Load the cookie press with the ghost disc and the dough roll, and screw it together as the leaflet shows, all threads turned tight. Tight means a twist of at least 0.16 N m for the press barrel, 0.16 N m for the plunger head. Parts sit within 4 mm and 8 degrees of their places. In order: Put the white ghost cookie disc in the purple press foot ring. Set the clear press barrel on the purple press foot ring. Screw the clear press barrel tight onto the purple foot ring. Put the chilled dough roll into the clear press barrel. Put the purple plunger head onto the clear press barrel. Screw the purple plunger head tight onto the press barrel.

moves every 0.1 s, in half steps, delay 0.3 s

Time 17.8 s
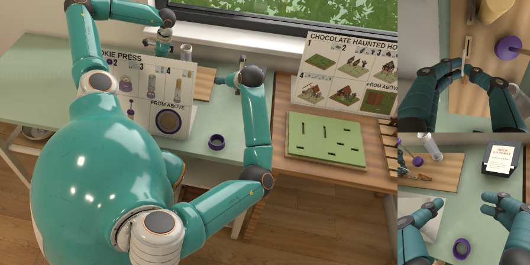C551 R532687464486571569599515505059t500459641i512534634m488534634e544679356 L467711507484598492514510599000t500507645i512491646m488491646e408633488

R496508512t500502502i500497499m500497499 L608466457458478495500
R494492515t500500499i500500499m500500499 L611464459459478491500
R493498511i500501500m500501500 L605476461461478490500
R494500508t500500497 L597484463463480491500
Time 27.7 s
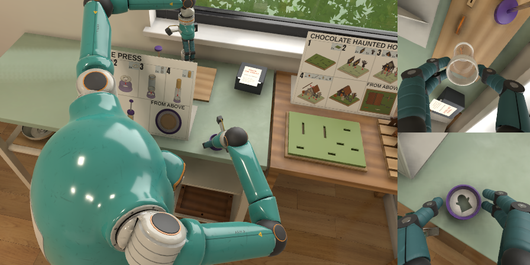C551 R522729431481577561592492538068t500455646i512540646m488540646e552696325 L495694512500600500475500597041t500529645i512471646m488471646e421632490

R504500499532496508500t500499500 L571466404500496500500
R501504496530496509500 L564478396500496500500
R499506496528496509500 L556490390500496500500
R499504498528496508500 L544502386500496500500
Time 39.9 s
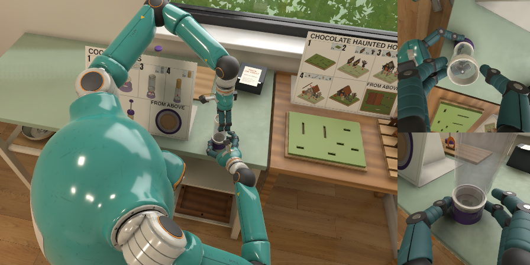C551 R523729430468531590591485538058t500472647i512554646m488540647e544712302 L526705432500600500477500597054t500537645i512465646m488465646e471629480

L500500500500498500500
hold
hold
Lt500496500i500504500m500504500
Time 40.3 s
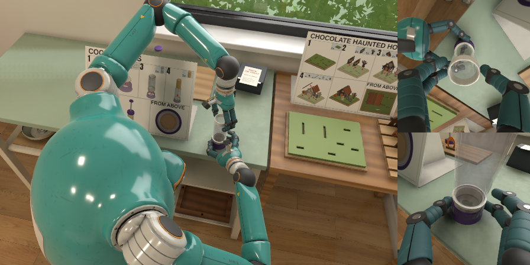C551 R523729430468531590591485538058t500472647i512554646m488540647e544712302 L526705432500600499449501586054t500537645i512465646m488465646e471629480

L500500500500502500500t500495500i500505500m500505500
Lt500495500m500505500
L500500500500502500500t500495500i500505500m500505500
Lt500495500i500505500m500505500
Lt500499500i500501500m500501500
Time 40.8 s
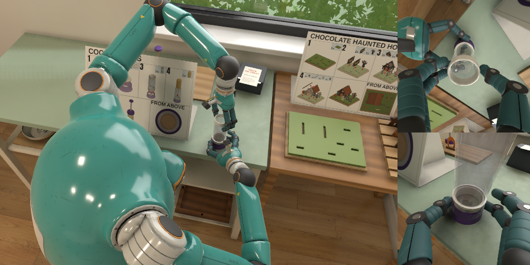C551 R523729430468531590591485538058t500472647i512554646m488540647e544712302 L526705432500600500449500586049t500534646i512467646m488467647e471629480

L500500500500502500500t500490497i500507498m500507498
L500500500500504500500t500480493i500514496m500514496
L500500500500516500500t500473490i500520494m500520494
L500500500500534500500
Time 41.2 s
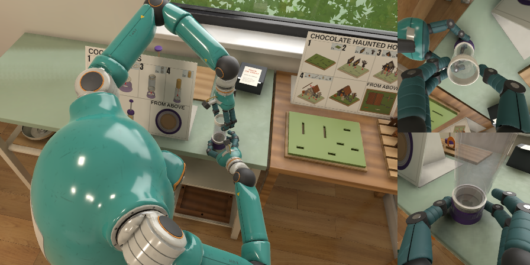C551 R523729430468531590591485538058t500472647i512554646m488540647e544712302 L526705432500600500450500587045t500532646i512470647m488470647e471629480

L500500500500566500500i500521494m500520494e500502500
L500500500502592499500
L500500500502602499500
L498502501502606499500
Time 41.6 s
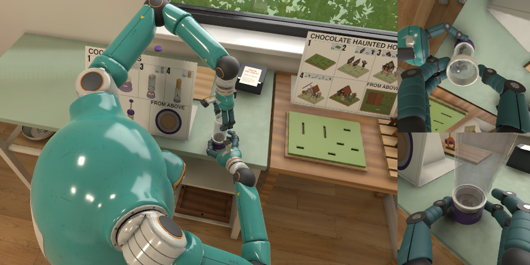C551 R523729430468531590591485538058t500472647i512554646m488540647e544712302 L526705432500600499467501594041t500529645i512471646m488471646e471630480

L501500502502606499500
L501498502502606499500e501504502
L500498500502606499500
L500500500502606499500
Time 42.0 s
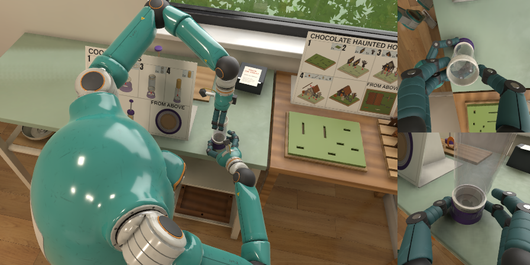C551 R523729430468531590591484538058t500472647i512554646m488540647e544711302 L526705432500600500541500591041t500529645i512471646m488471646e471632481

L500498500501606497500
L500500500501606497500e499506503
L500500500502606499500
L502500499502606499500
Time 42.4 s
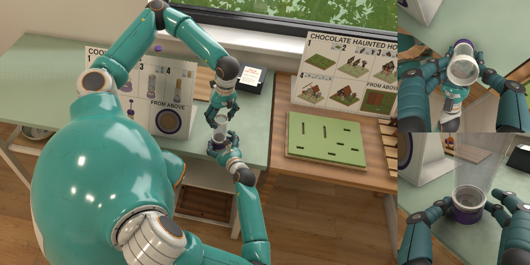C551 R523729430468531590591484538058t500472647i512554646m488540647e544712302 L526705432499600500594501535041t500529645i512471646m488471646e471633481

L502500499499606498500
L500500500499608498500e497506503
L500500500501608497500
L500500500501606497500
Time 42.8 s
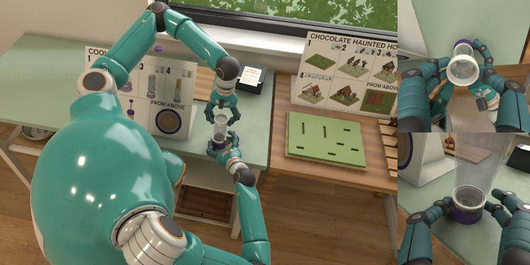C551 R523729430468531590591484538058t500472647i512554646m488540647e544712302 L526705432500600500591500459041t500529645i512471646m488471646e471636482

L500500500500606500500
L500500500500606500500e498504501
L500500500500606500500
L500500500502606499500
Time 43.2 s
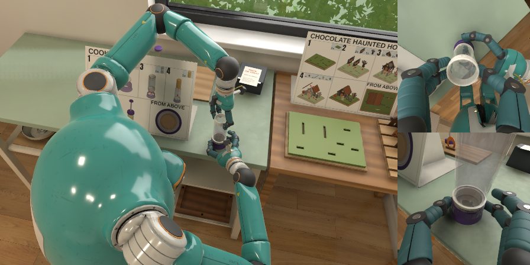C551 R523729430468531590591485538058t500472647i512554646m488540647e544712302 L526705432500600500535500406041t500529645i512471646m488471646e471637482

L500502500500606500500
L500498500499606498500
L501500502499606498500e499502503
L501500502502606499500
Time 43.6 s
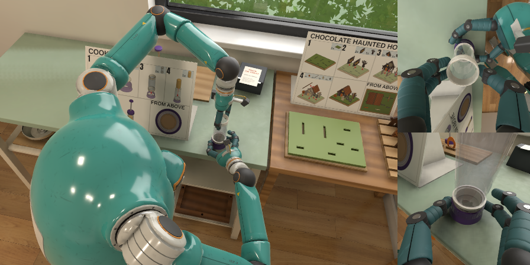C551 R523729430468531590591485538058t500472647i512554646m488540647e544711302 L526706432500600500458500409041t500529645i512471646m488471646e471639482

L500498500502606499500
L500498500502606499500
L500500500500606500500
L500500500500604500500e500502500
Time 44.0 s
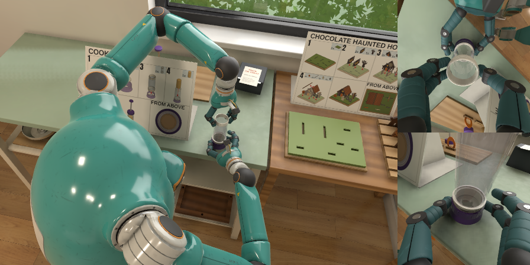C551 R523729430468531590591485538058t500473647i512554646m488540647e544712302 L526706432500600500406500465041t500529645i512471646m488471646e471640483

L500500500500586500500
L500498500502564499500
L500500500500536500500
L500500500500512500500
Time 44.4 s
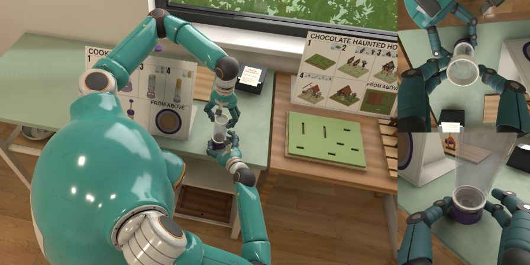C551 R523729430468531590591485538058t500472647i512554646m488540647e544712302 L526706432500600500408500539041t500529645i512471646m488471646e471642483

hold
hold
Lt500481494i500516496m500515496
Lt500493499i500505499m500505499
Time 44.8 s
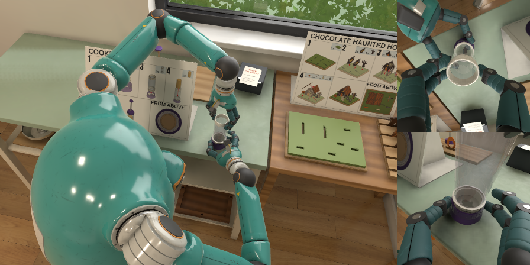C551 R523729430468531590591485538058t500472647i512554646m488540647e544712302 L526706432500600500419500558041t500529645i512471646m488471646e471643483

L500498500500498500500t500501500i500499500m500499500
Lt500502500i500498500m500498500
Lt500503500i500497500m500497500
L500500500500496500500t500503500i500496500m500496500
L500500500500482500500
L500500500500466500500t500502500
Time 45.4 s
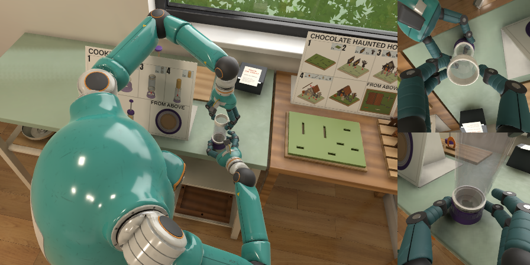C551 R523729430468531590591485538058t500472647i512554646m488540647e544712302 L526706432500600500418500558046t500532645i512469646m488469646e471643483

L500500500501436502500t500502500i500498500m500498500
L500500500499410503500
L500500500498396501500e499488498
L500500500500394500500
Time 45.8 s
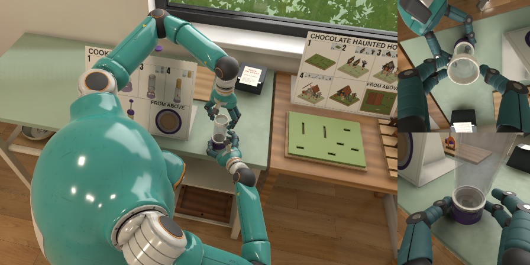C551 R523729430468531590591485538058t500472647i512554646m488540647e544712302 L526706432500600500409500541051t500535645i512466646m488466646e471643483

L500500500500394500500
L500500500500394500500
L500500500500394500500
L499500498498394501500e497488499
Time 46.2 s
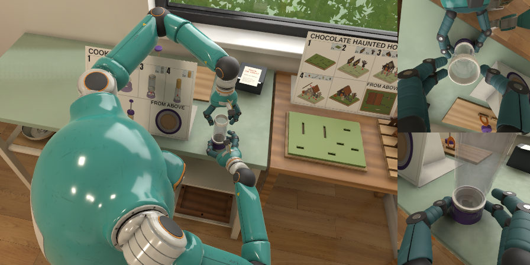C551 R523729430468531590591485538058t500472647i512554646m488540647e544712302 L526706432500600500405500467054t500536645i512465646m488465646e471641483

L499500498498394501500
L500500500500394500500
L500502500500394500500
L500500500500394500500
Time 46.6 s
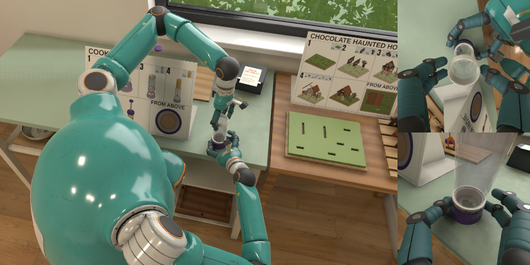C551 R523729430468531590591485538058t500472647i512554646m488540647e544712302 L526706432500600500456500410054t500536645i512465646m488465646e471640483

L500498500498394501500e497488499
L500500500498394501500
L500500500500394500500
L500500500500394500500
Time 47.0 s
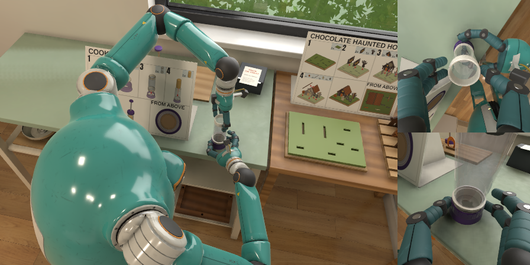C551 R523729430468531590591485538058t500472647i512554646m488540647e544712302 L526706432500600500533500406054t500536645i512465646m488465646e471638482

L500500500500394500500e497488499
L500500500498394501500
L500500500498394501500
L500500500498394501500
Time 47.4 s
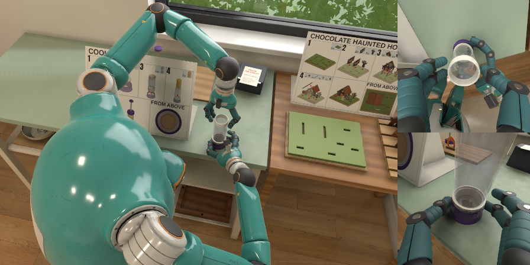C551 R523729430468531590591485538058t500472647i512554646m488540647e544712302 L526706432500600500590500457054t500536645i512465646m488465646e471637482

L500500500500394500500e501486496
L500500500501394502500
L500500500499394503500
L500500500498394501500
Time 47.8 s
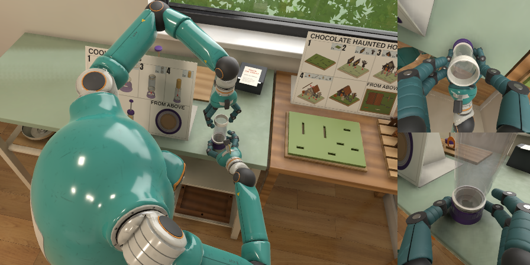C551 R523729430468531590591485538058t500472647i512554646m488540647e544712302 L526706432500600500594500533054t500536645i512465646m488465646e471635482

L500500500500394500500
L500500500500394500500e501484496
L500500500498394501500
L500498500498398501500
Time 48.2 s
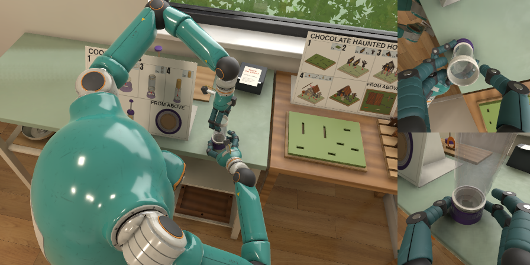C551 R523729430468531590591485538058t500472647i512554646m488540647e544712302 L526706432500600500543500590054t500536645i512465646m488465646e471633481

L500498500500414500500
L500500500500436500500
L499500498500466500500
hold
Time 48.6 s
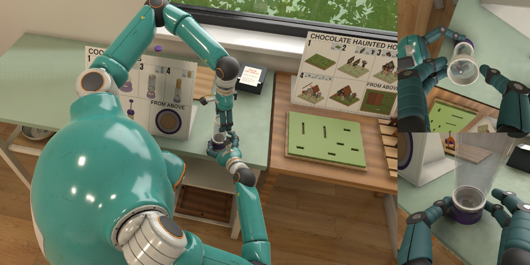C551 R523729430468531590591485538058t500472647i512554646m488540647e544712302 L526706432500600500469500595054t500536645i512465646m488465646e471630480

hold
hold
Lt500495500i500505500m500504500
hold
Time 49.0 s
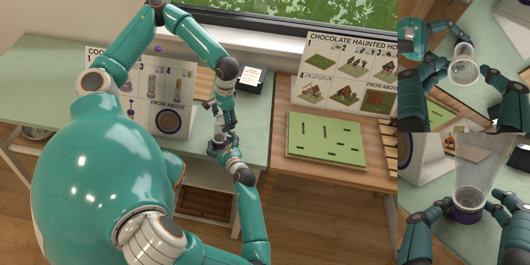C551 R523729430468531590591485538058t500472647i512554646m488540647e544712302 L526706432500600500449500586054t500536645i512465646m488465646e471629480

Lm500504500
L501500502500502500500t500495500i500504500m500504500
Lt500501500i500500501m500504500
Lt500500501m500499500
L502500499500502500500t500490498i500507499m500506499
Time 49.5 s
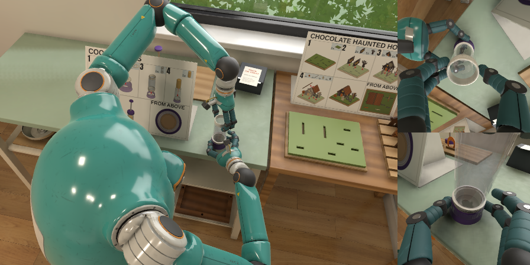C551 R523729430468531590591485538058t500472647i512554646m488540647e544712302 L526706432500600500450500587046t500532645i512469646m488468646e471629480

L502500499500504500500t500479494i500515496m500513497
L500502500500516500500t500473490i500521494m500520495
L500500500500534500500t500475491
L500500500500564500500t500475491i500522494m500521495
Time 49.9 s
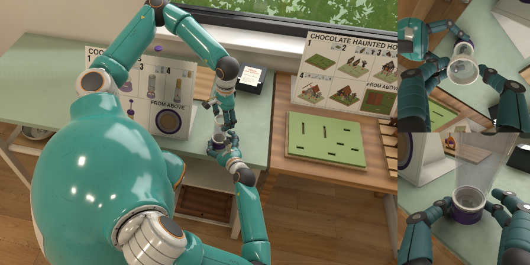C551 R523729430468531590591485538058t500472647i512554646m488540647e544712302 L526706432500600500451500587043t500530646i512469647m488470646e471629480

L500500500500592500500e500504500
L500500500502604499500
L500500500502606499500
L498504501502606499500
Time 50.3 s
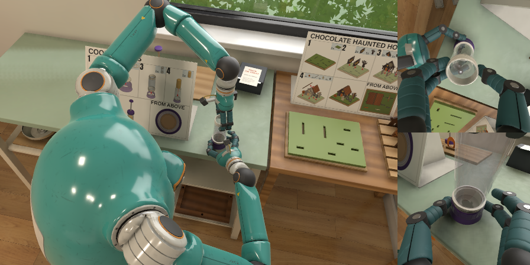C551 R523729430468531590591485538058t500472647i512554646m488540647e544712302 L526706432500600500484500599041t500529645i512470647m488471646e471631480

L501500502502606499500
L500500500502606499500e501504502
L500500500502606499500
L500500500502606499500
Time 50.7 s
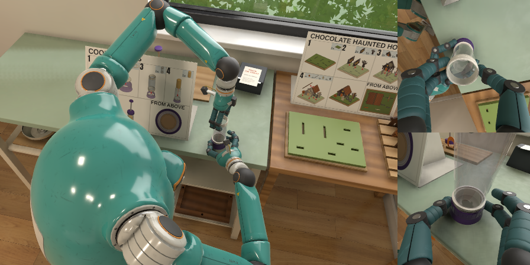C551 R523729430468531590591484538058t500472647i512554646m488540647e544712302 L526706432500600500559500581041t500529645i512470647m488471646e471633481

L501500502501606497500
L500500500501606497500e499506503
L500500500501606497500
L502500499502606499500
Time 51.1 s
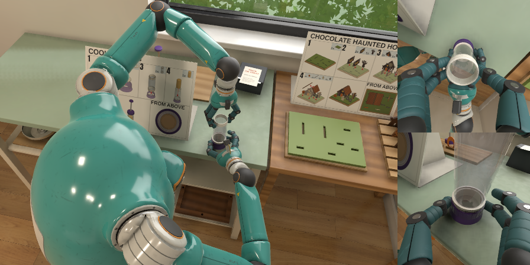C551 R523729430468531590591484538058t500472647i512554646m488540647e544712302 L526706432499600500599501516041t500529645i512470647m488471646e471635481

L500500500502606499500
L500500500499606498500e498504501
L500502500499606498500
L501500502501606497500
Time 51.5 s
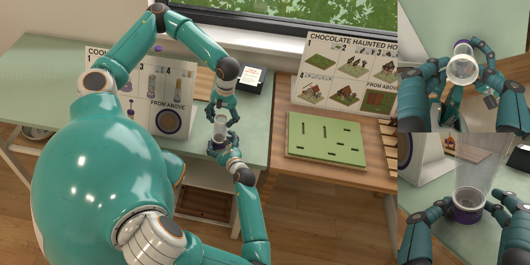C551 R523729430468531590591484538058t500472647i512554646m488540647e544712302 L526706432499600500581501442041t500529645i512470647m488471646e471637482

L500502500502606499500
L502502499500606500500
L503500501500606500500e501504502
L501500502499606498500
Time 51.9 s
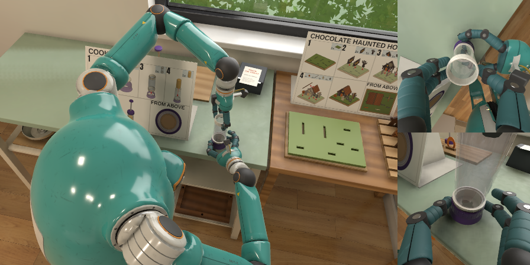C551 R523728430468531590591485538057t500473647i512554646m488540647e544711302 L526706432500600500516500401041t500529645i512470647m488471646e471638482

L500500500501606497500
L500500500501606497500
L502500499502608499500e500502500
L503500501500608500500
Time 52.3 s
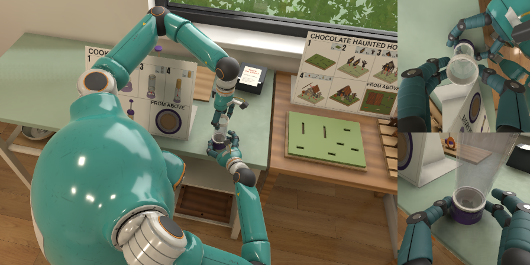C551 R523729430468531590591485538057t500473647i512554646m488540647e544712302 L526706432500600500442500419041t500529645i512470647m488471646e471640483

L500500500500606500500
L500502500502606499500
L500500500502602499500e500502500
L500500500500586500500
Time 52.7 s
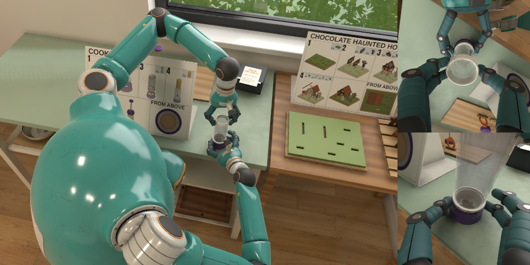C551 R523729430468531590591485538057t500473647i512554646m488540647e544711302 L526706432500600500401500485041t500529645i512470647m488471646e471641483

L500500500500564500500
L500502500500534500500
L500500500500512500500
hold
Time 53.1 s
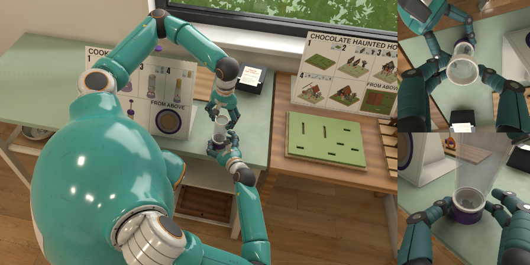C551 R523729430468531590591485538057t500473647i512554646m488540647e544711302 L526706432500600500414500550041t500529645i512470647m488471646e471642483

hold
Lt500481494i500516496m500515496
L500500500500498500500t500493499i500506499m500505499
Lt500501500i500499500m500499500
Lt500502500i500498500m500498500
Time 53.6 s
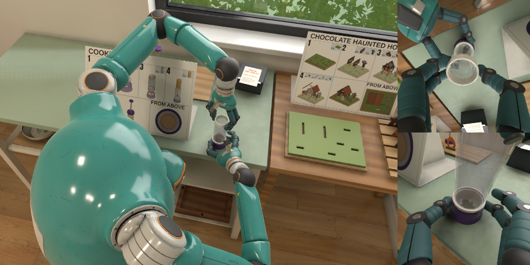C551 R523729430468531590591485538057t500473647i512554646m488540647e544711302 L526706432500600500419500559041t500529645i512470647m488471646e471643483

L500500500500498500500t500503500i500497500m500497500
L500500500500496500500t500503500i500496500m500496500
L500500500500484500500t500504500i500496500m500496500
L500500500500466500500
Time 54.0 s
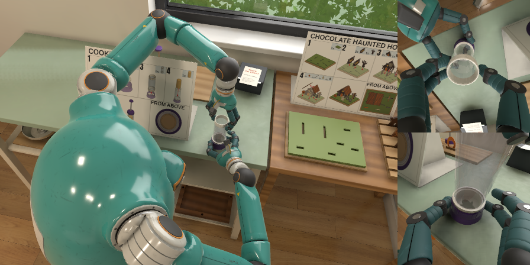C551 R523729430468531590591485538057t500473647i512554646m488540647e544711302 L526706432500600500419500558046t500532645i512468647m488469646e471643483

L500500500500440500500i500499500
L500500500498420501500e500492500
L500500500498410501500
L500500500500408500500
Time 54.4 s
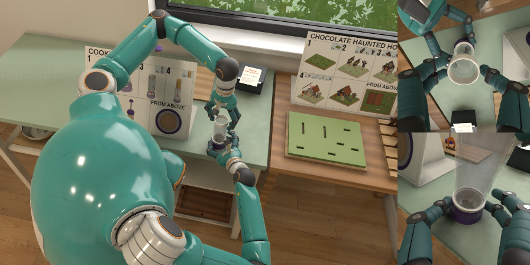C551 R523729430468531590591485538057t500473647i512554646m488540647e544711302 L526706432500600500409500542053t500536645i512465647m488465646e471643483

L500500500500408500500
L500502500498408501500
L500500500498406501500e499490498
L500500500500408500500
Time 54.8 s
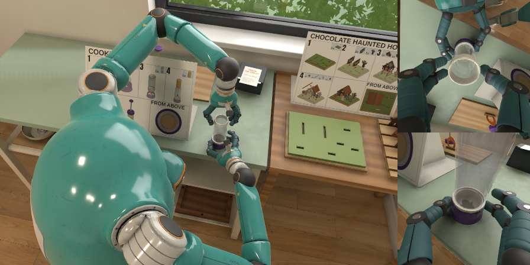C551 R523729430468531590591485538057t500473647i512554646m488540647e544712302 L526706432500600500403500477054t500536645i512465647m488465646e471642483

L500500500500422500500
L499500498498440501500
L500498500500466500500
hold
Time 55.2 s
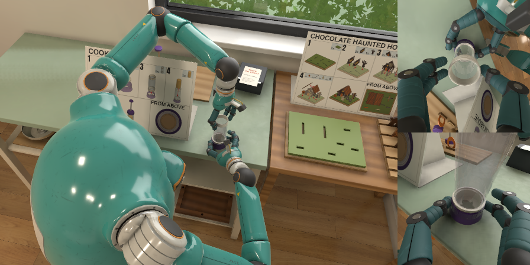C551 R523729430468531590591485538057t500473647i512554646m488540647e544712302 L526706432500600500438500421054t500536645i512465647m488465646e471640483

hold
hold
Lt500495500i500505500m500505500
hold
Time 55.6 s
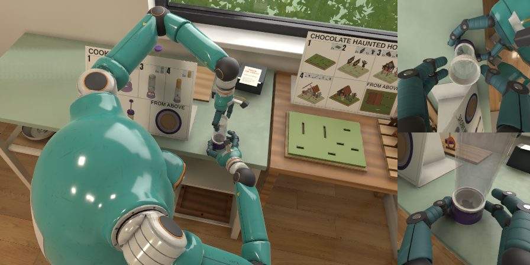C551 R523729430468531590591485538057t500473647i512554646m488540647e544712302 L526706432500600500456500410054t500536645i512465647m488465646e471640483

Lt500495500i500505500
L500500500500502500500t500501500i500505500m500505500
Lt500501500i500505500m500505500
L500502500500502500500i500506500
Li500506500m500499500
